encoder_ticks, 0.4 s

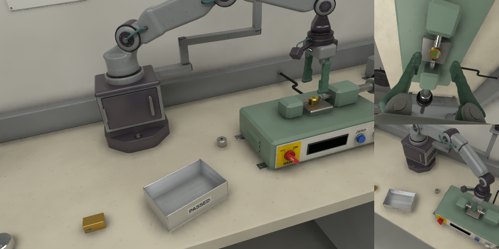R joints -64 66 42 3 71 -25, 247 522 1047, -3 5 -100, -100 4 3, 64. Camera 920 -3 1427, -84 17 -52, 26 96 -10
1324,2795,2522,2082,2855,1765,64

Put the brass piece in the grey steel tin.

1324,2801,2522,2082,2849,1765,60
